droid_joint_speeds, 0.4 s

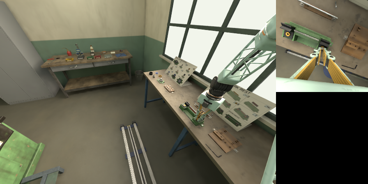R joints -4 36 116 0 28 32, 704 41 78, -1 0 -100, -47 -88 1, 8. Torso joints 147. Base. Camera 54 253 728, 68 38 -63, 49 -87 0

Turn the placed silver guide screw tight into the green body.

[-0.02, 0.01, -0.04, -0.04, 0.03, 1.61, 1.00, 0.000, 0.000, 0.000, 0.000]
